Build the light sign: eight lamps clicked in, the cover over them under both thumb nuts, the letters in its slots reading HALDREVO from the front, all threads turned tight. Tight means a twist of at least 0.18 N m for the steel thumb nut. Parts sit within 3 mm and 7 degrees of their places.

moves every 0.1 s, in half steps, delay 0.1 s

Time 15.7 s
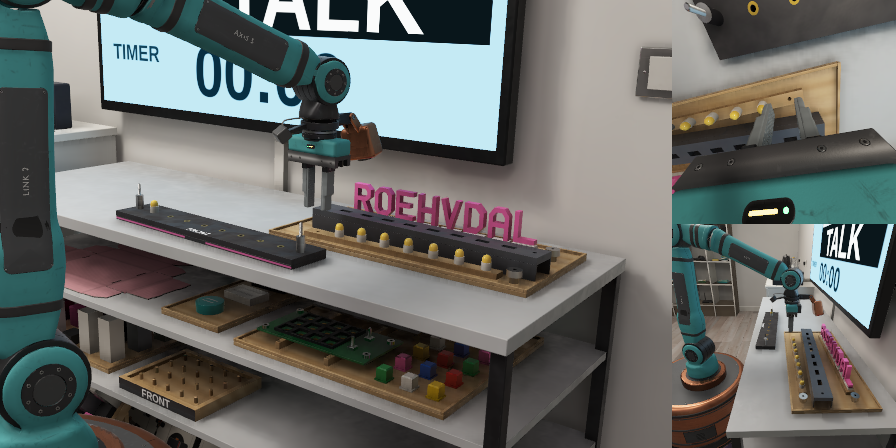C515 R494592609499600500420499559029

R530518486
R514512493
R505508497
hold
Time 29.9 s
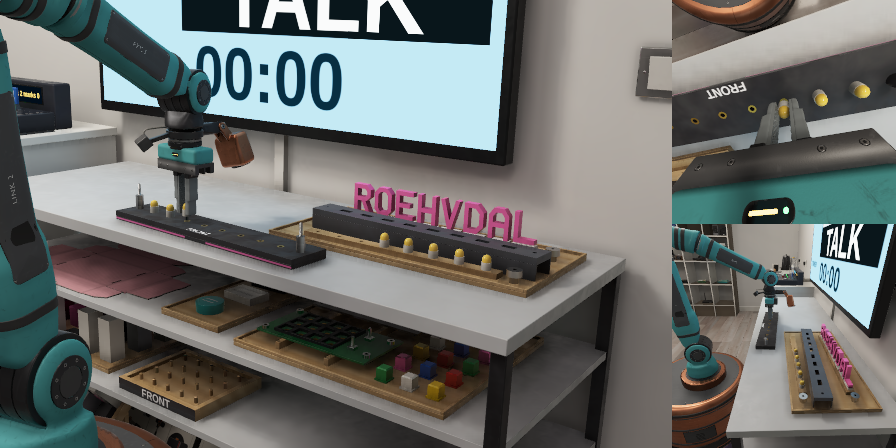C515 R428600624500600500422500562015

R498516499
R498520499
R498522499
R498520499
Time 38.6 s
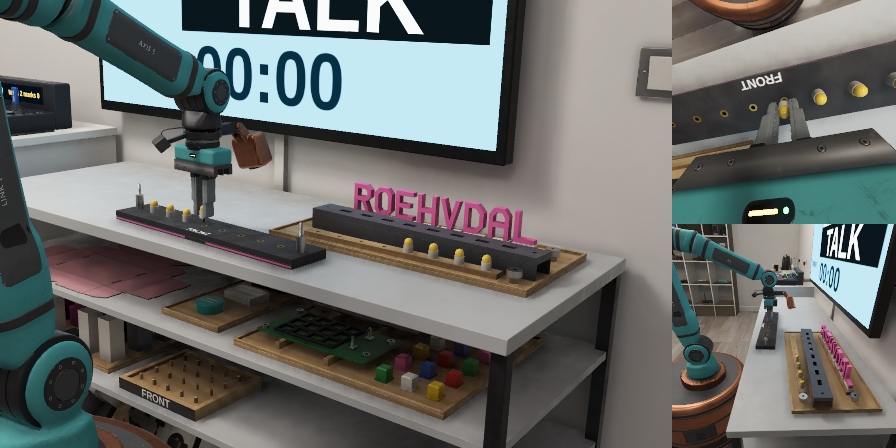C515 R438598616500600500422500562015

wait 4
R498504499
R498512499
R498518499
R498522499
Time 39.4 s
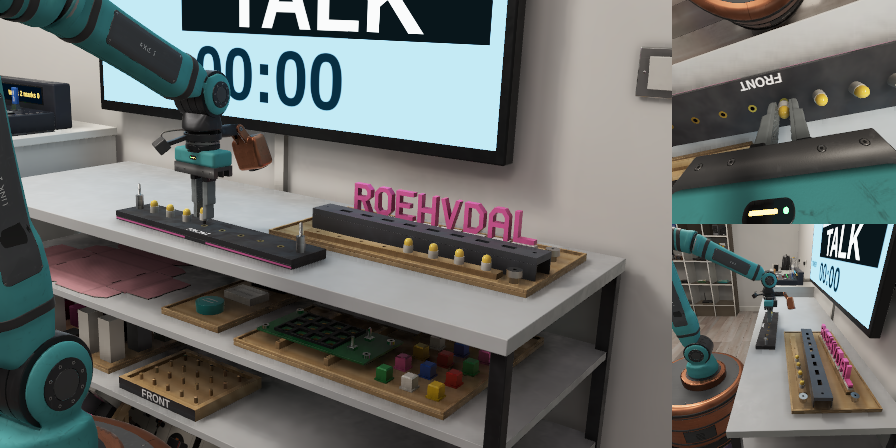C515 R438599616500600500422500562015

R498522499
R498526499
R498524499
hold
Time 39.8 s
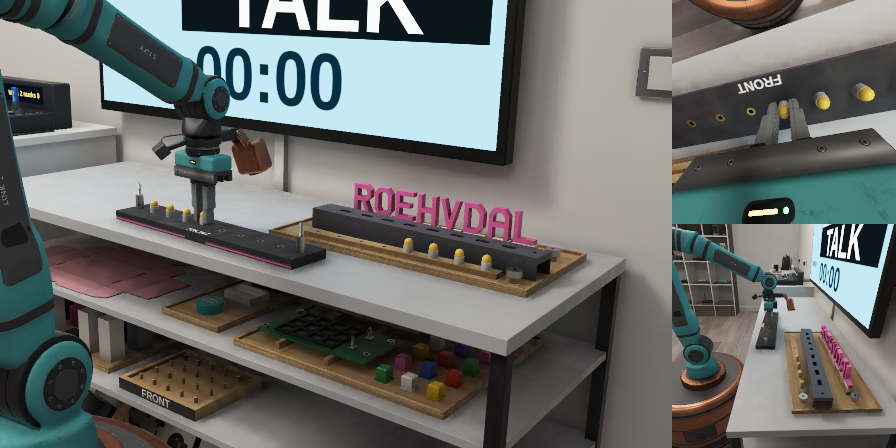C515 R438602616500600500422500562015

hold
hold
R498504499
R498496499
R498494499
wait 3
R498494499500502500514
hold
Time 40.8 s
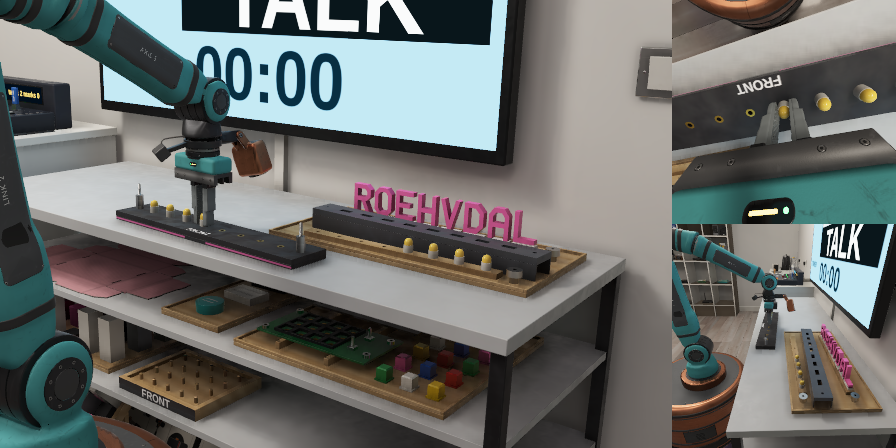C515 R438602616500600500422500562015

hold
R498496499500500500500
R500488500
R500470500
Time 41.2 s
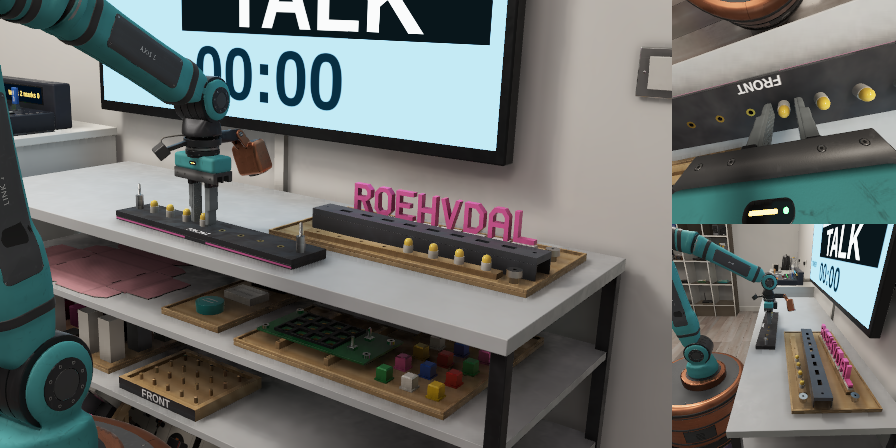C515 R438601616500600500422500563029

R514456493
R537448484
R566454475500498500500
R592464466
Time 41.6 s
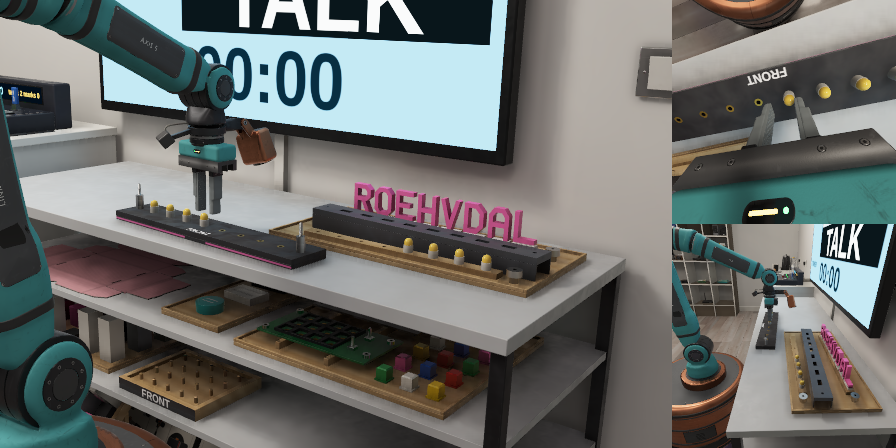C515 R443594615500600500422500562029

R610478460
R623484455
R630490453498498499500
R635492449
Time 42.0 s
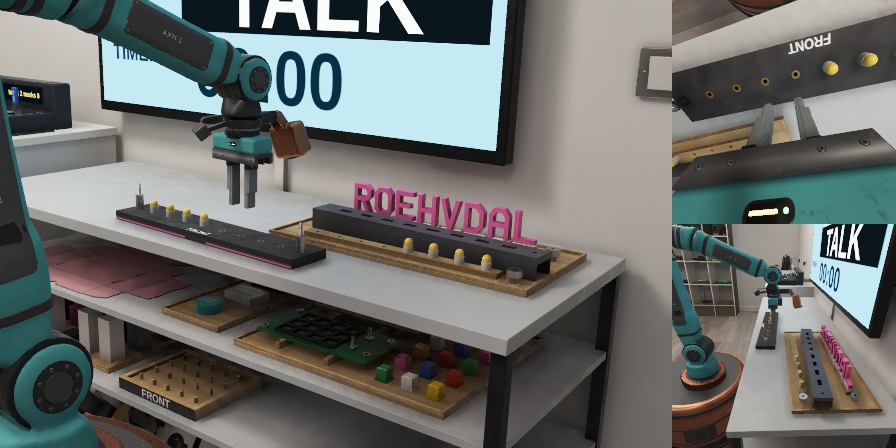C515 R459591609499600500421499562029

R641494449500498497500
R646496446500498497500
R646498446
R646500446498498499500
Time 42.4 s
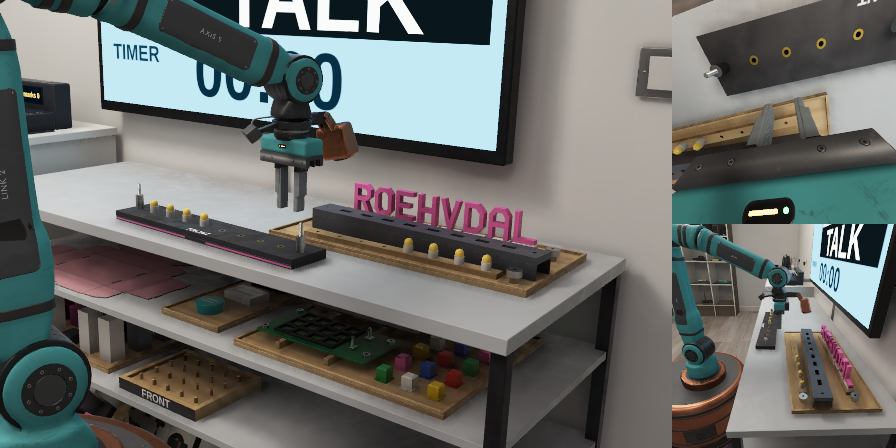C515 R486590600500600500421499561029

R643502449498498499500
R641502449498496499500
R634502451
R627504453
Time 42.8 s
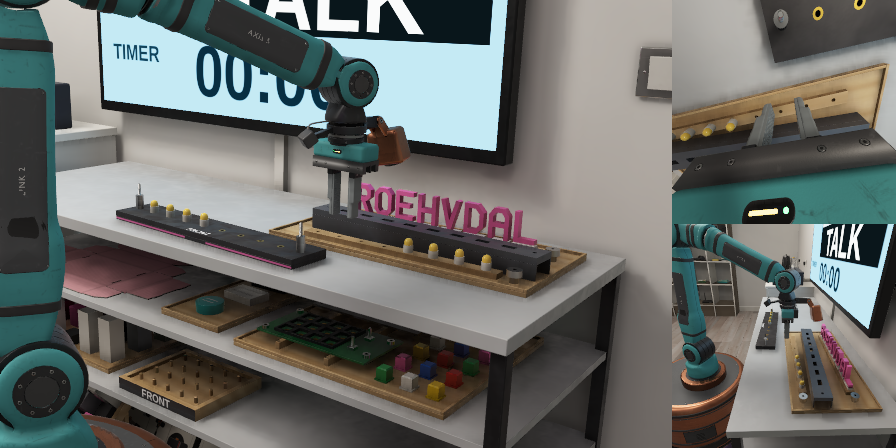C515 R510591592499600500420499560029

R618508456
R609510461
R587514469
R557518480
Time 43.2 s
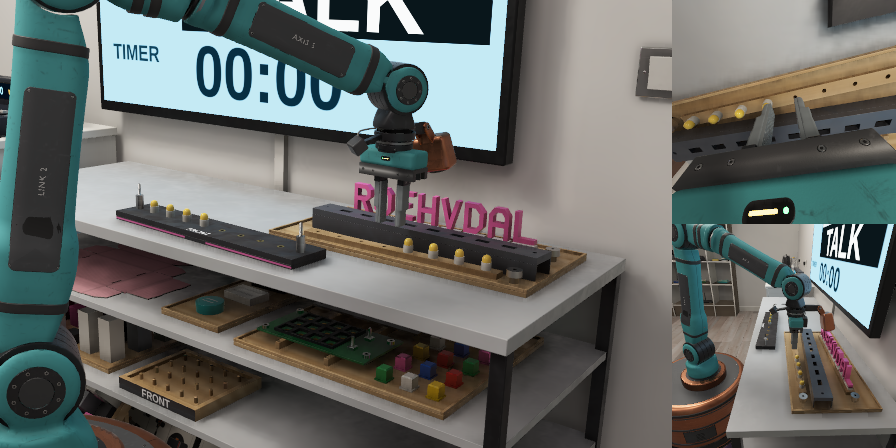C515 R527592586499600500420500559029

R529516488500498497500
R512514495
hold
R501504498500500500500
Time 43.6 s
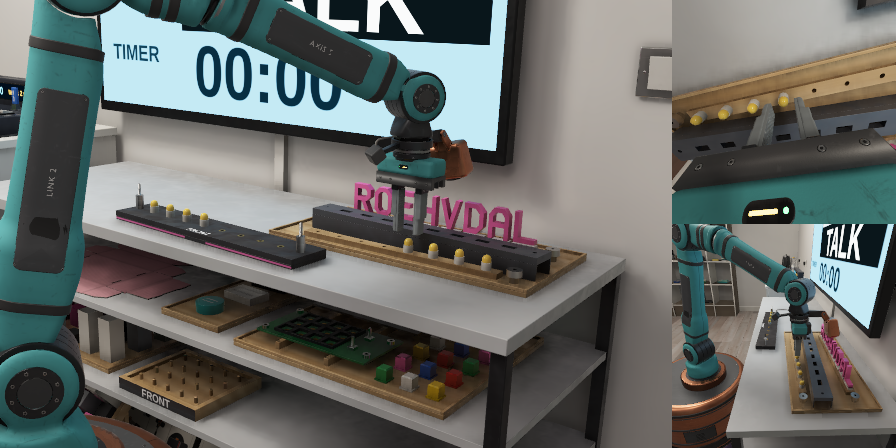C515 R532595584500600500419500559029

hold
hold
hold
R498512499
R498528499
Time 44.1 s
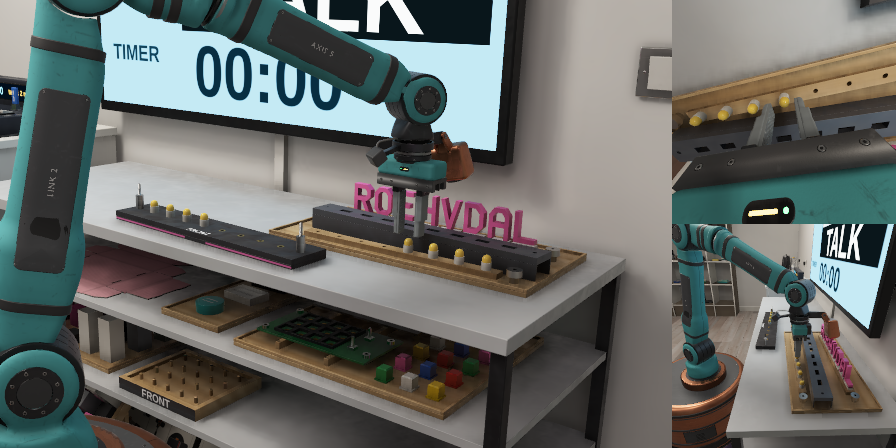C515 R533595584500600500419500559029

R500538500
R500536500
R497524500
hold
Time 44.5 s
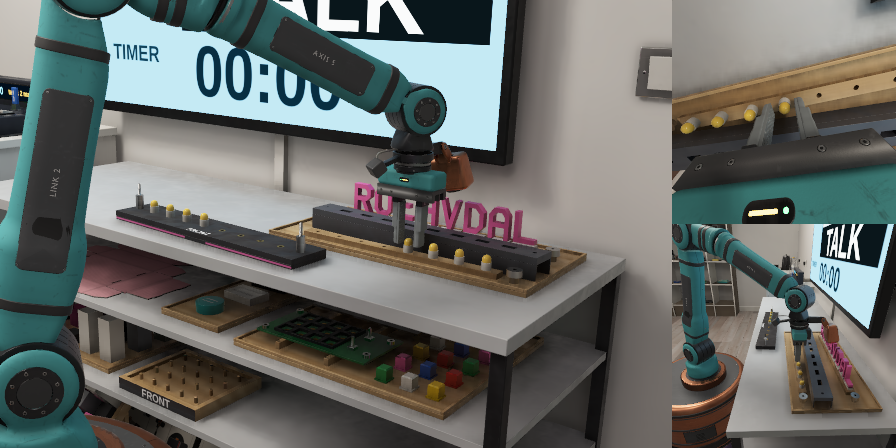C515 R533601584500600500419500559029

hold
R500498500500500500471
hold
hold
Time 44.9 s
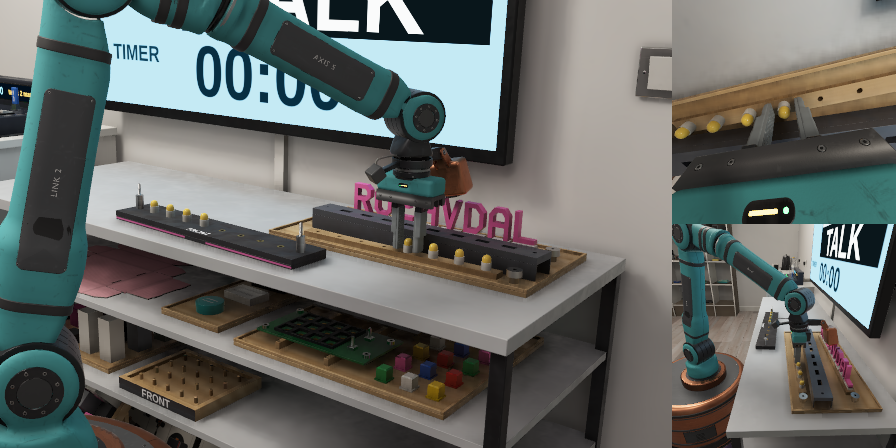C515 R533603584500600500419500559028

hold
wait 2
R497480500
R492462501
R467452508
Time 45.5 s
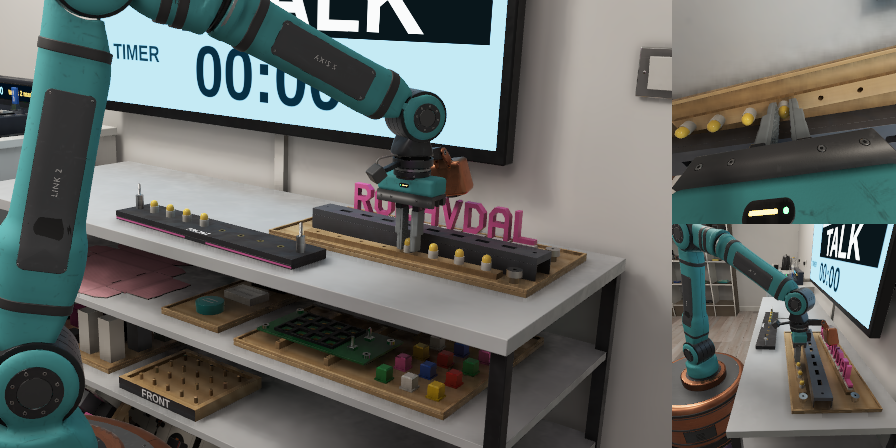C515 R533602584500600500419500559015

R436454517
R406464527
R388476533500502500500
R377484537
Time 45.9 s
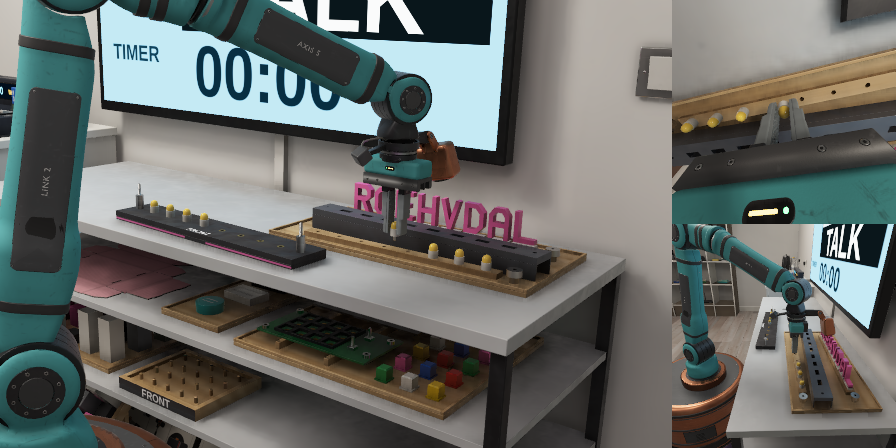C515 R522594587500600500419501559015

R368490538
R361492540502502501500
R357494541
R354496542502502501500
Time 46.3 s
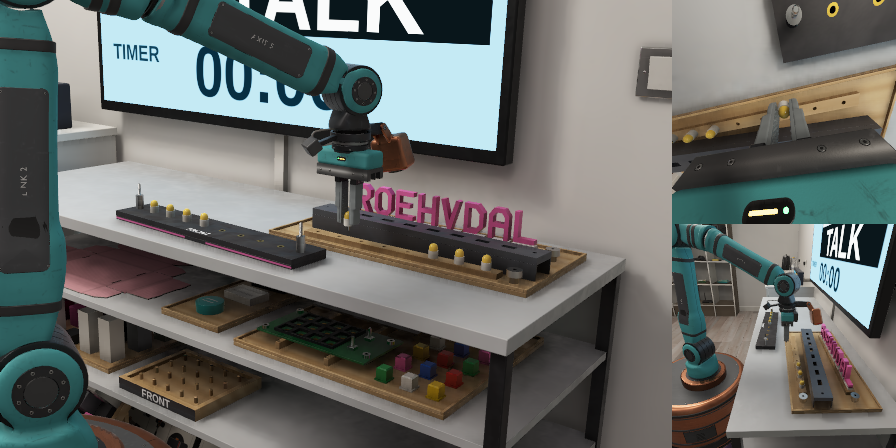C515 R503593593501600500420501560015

R353498543502502501500
R357500541
R361502540502502501500
R367504539
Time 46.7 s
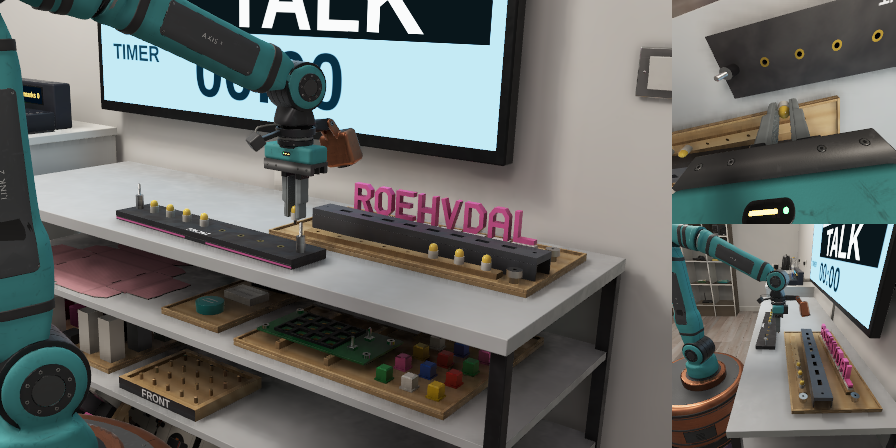C515 R479593600501600500421501561015

R374504537502504501500
R382508534
R396510530
R424516522
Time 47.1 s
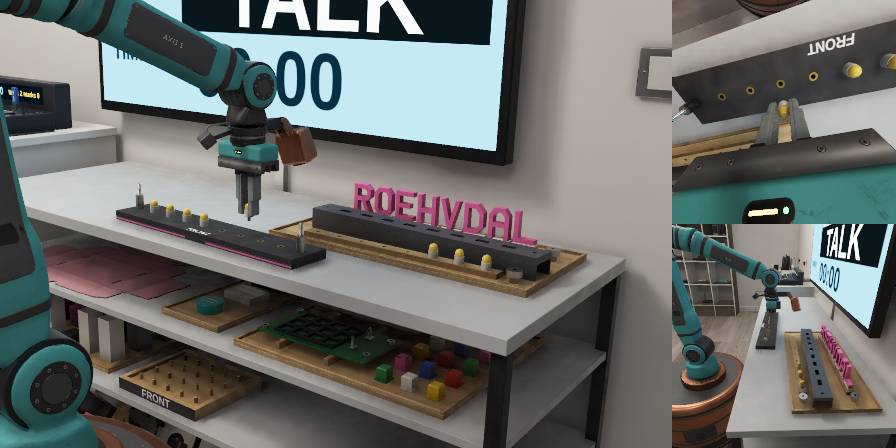C515 R456594606501600500422501562015

R454518514
R478516505
R490510502
R494504500
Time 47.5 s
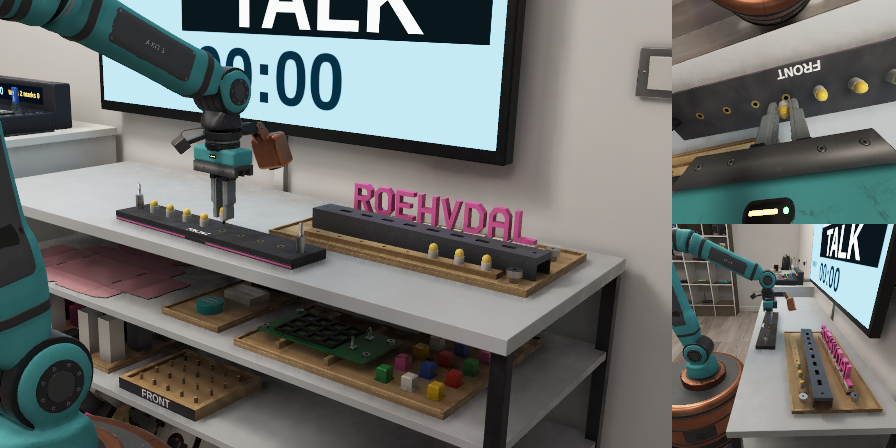C515 R448597609500600500422500562015

R497502500
hold
hold
R498498499
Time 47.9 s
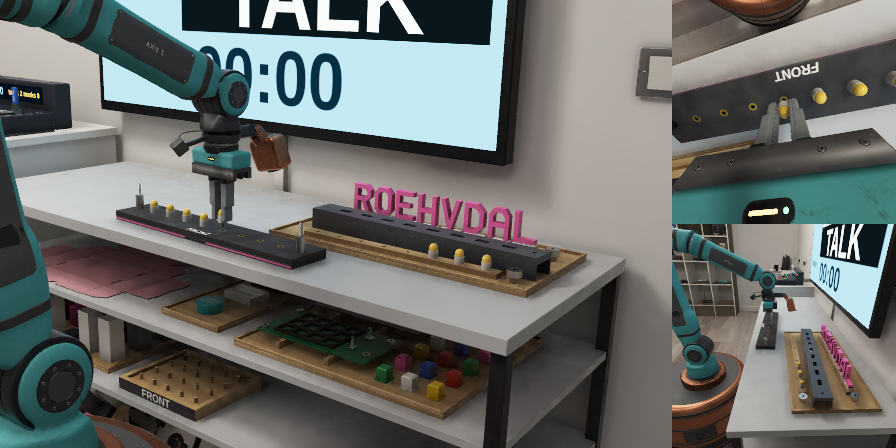C515 R448598609500600500422500562015

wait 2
R498504499
R497508497
R497512497
R497512497
R500514497
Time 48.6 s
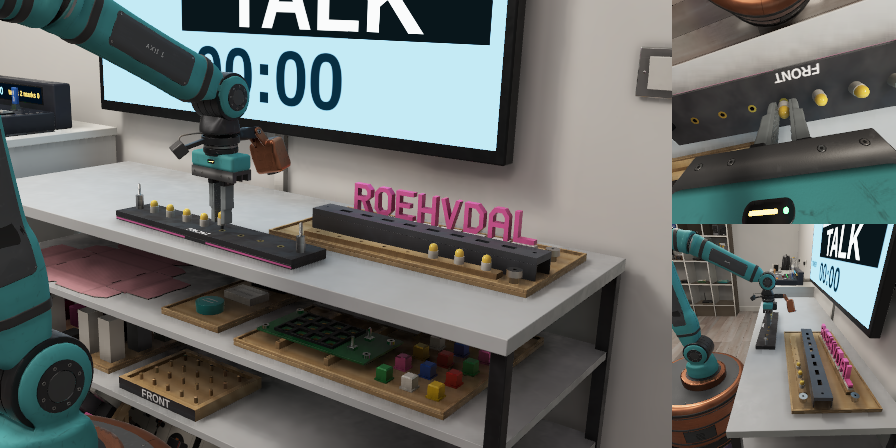C515 R447599609500600500422500562015

R498518499
R498522499
R498524499
R498522499
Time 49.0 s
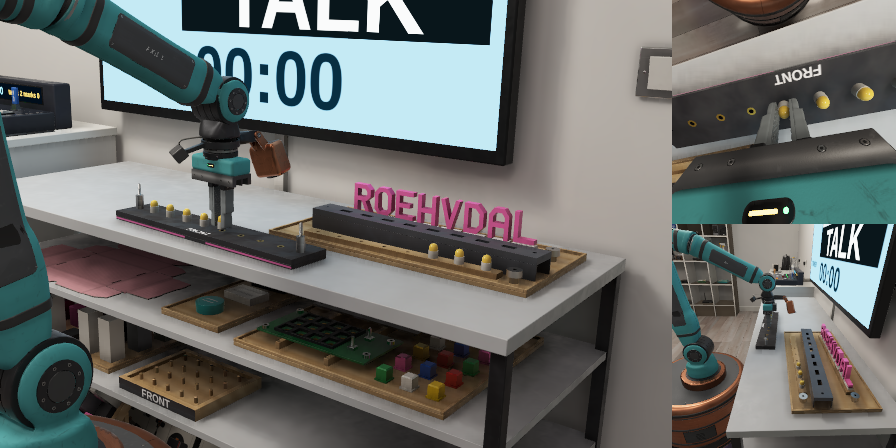C515 R447601609500600501422500562015

hold
R498514499
hold
hold
R498504499
R498496499
R498494499
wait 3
R498494499500500500514
hold
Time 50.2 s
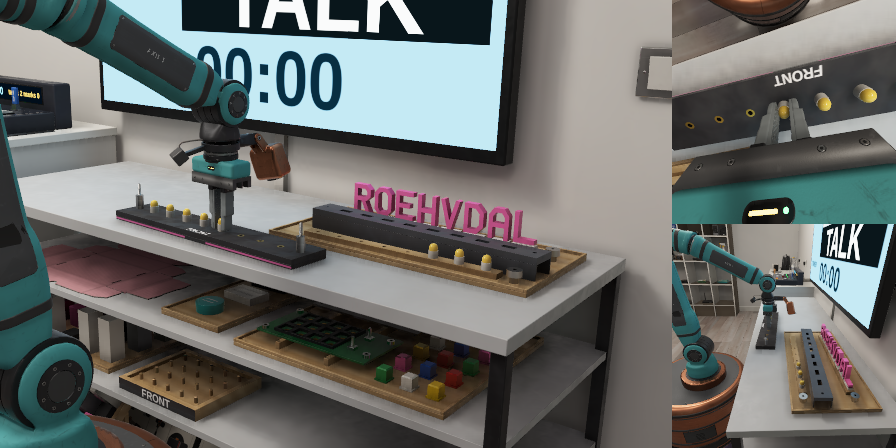C515 R447602609500600500422500562015

hold
R498496499
R498488499
R498470499
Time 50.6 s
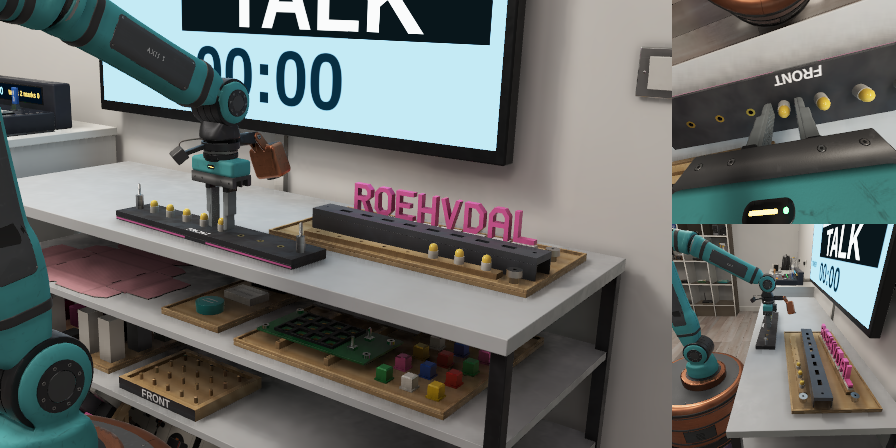C515 R447602609500600500422500562029

R512456495
R539448486
R568454476
R594464467
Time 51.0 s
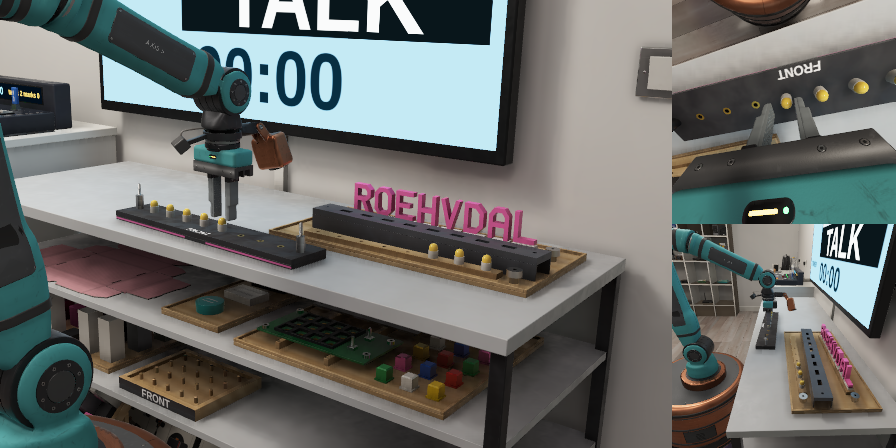C515 R449596608500600500422500562029

R610476460498498499500
R621484456498498499500
R630490453
R636494451498498499500
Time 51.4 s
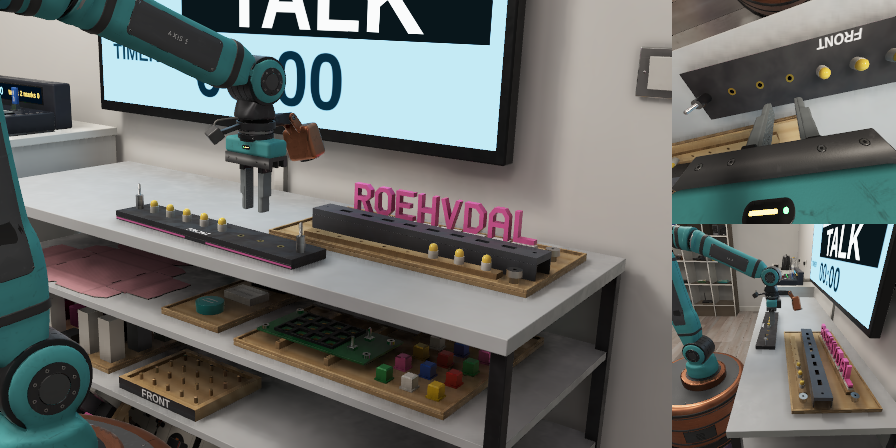C515 R466591602500600500421500562029

R642496447
R648496447498498499500
R648498447498498499500
R648500447
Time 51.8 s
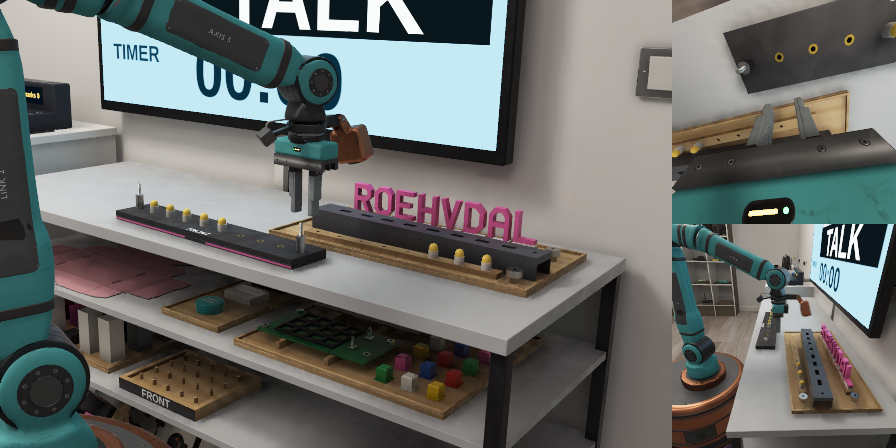C515 R493590594499600500421500561029

R643500449498496499500
R639502450
R632502452
R625504454
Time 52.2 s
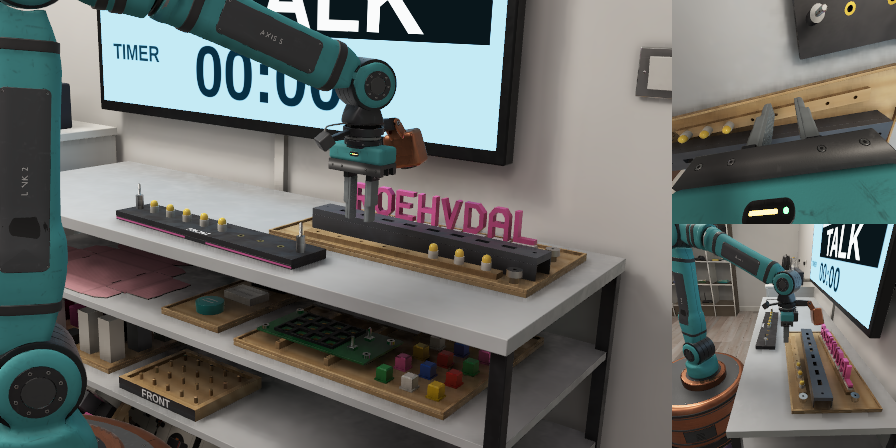C515 R514590587499600500420500560029

R617506458501498498500
R609510461
R587514469
R558518478
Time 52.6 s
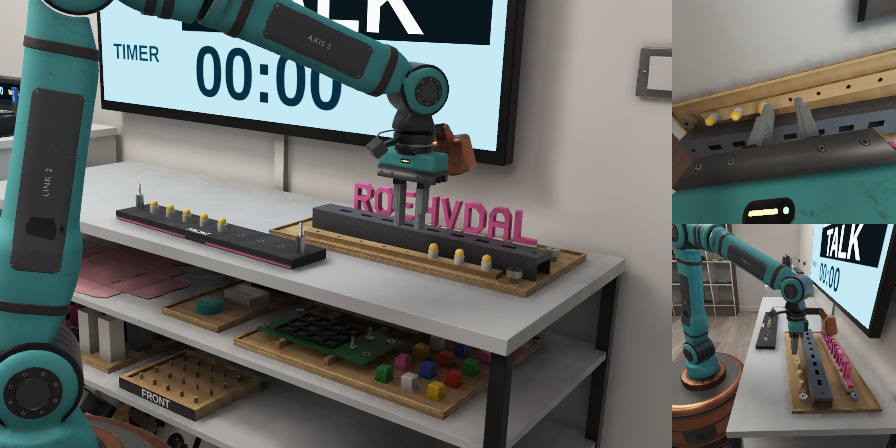C515 R537592579499600501419499559029

R530516489
R512512495
R504506498
hold
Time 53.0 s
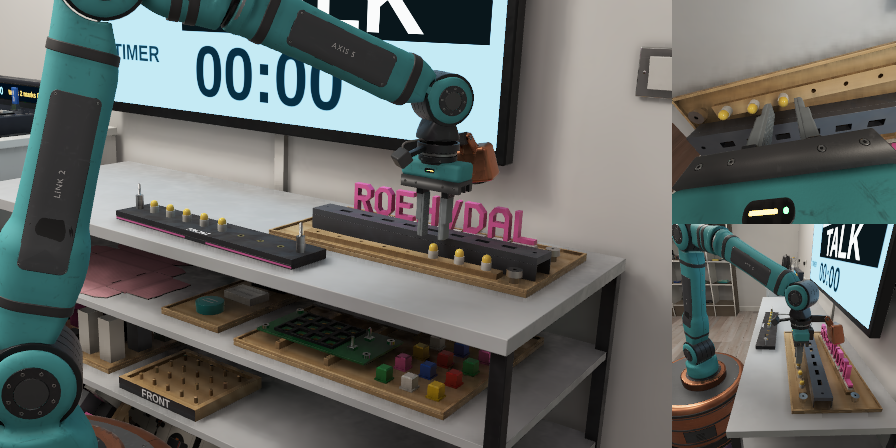C515 R542595577500600501419499559029

R500500500
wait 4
R497498500
hold
hold
R499514502
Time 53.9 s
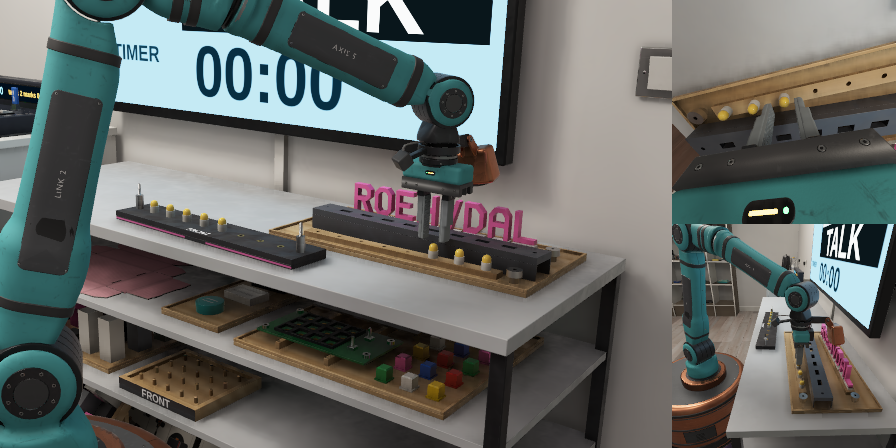C515 R543595577500600500419500559029

R499528502
R499538502
R499536502
R497524500
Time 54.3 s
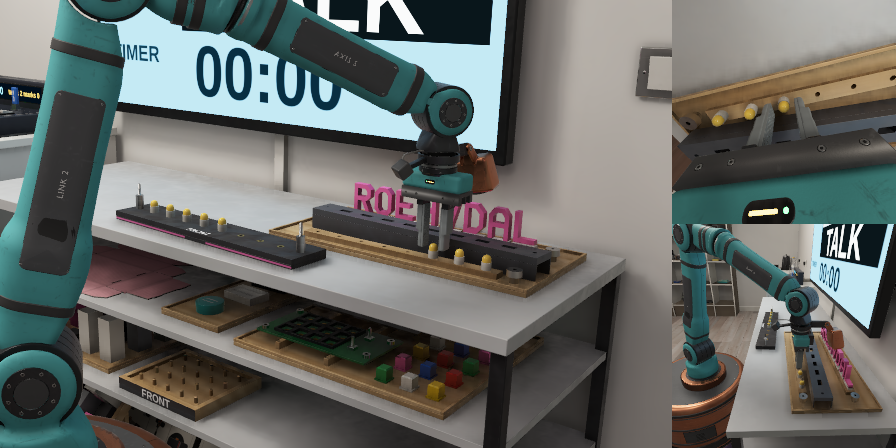C515 R543601577500600500419500559029

R497512500
hold
R500498500498500499471
hold
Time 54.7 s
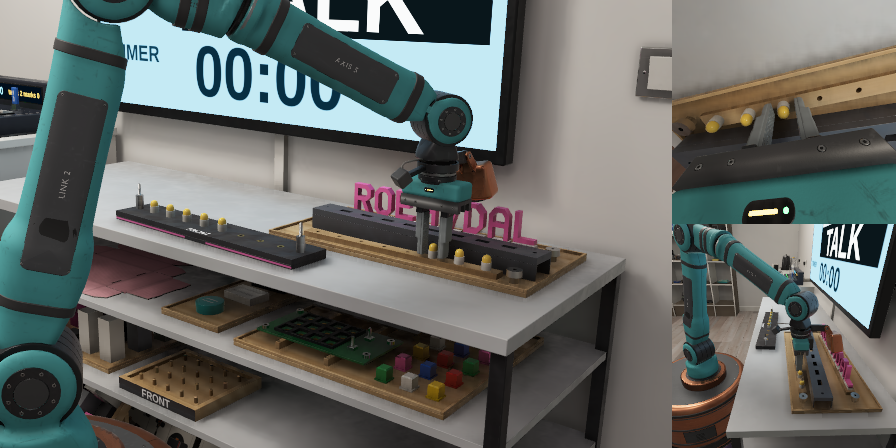C515 R543603577500600500419500559021

hold
hold
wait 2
R497480500
R492462501
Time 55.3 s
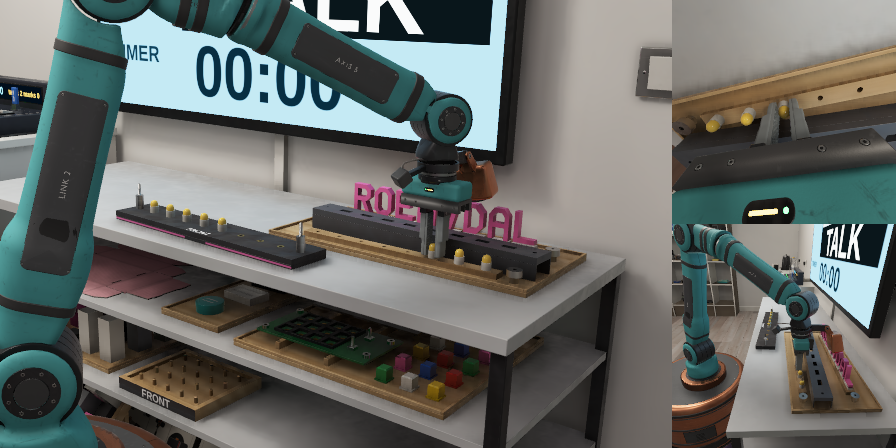C515 R543603577500600500419500559015

R467452508
R435454518
R406466527
R385476533500502500500
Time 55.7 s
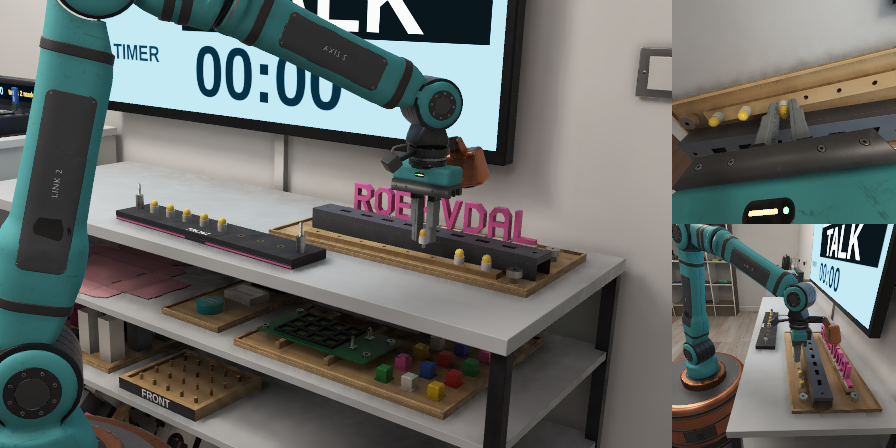C515 R537596579500600500419501559015

R374486537
R367490539502502501500
R361492540502502501500
R358494540
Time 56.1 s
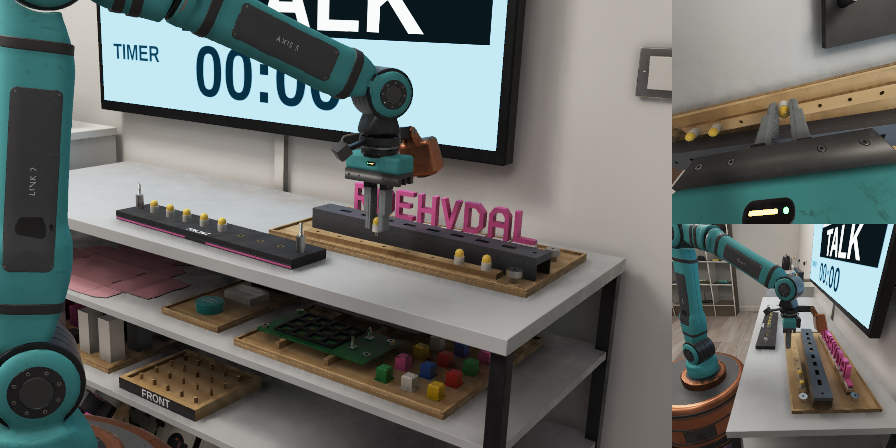C515 R516593585501600500420501560015

R354496542502502501500
R354498542502502501500
R356500540
R361502540502502501500
